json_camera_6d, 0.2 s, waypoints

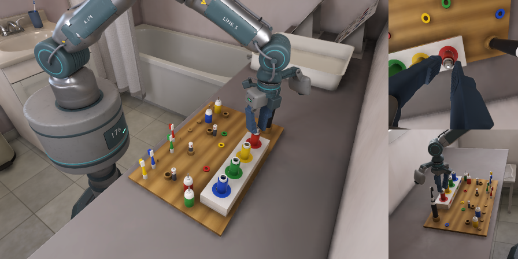R 215 -11 761, 4 74 68, 90 -33 30, 24. Camera 616, 0 -76 -65
{"arm": {"position": [0.215, -0.011, 0.761], "rotation": [-0.443, -0.593, 0.673, 0.896, -0.328, 0.301], "gripper": 0.024}}

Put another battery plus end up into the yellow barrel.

{"arm": {"position": [0.208, -0.025, 0.755], "rotation": [-0.466, -0.583, 0.666, 0.884, -0.341, 0.320], "gripper": 0.024}}
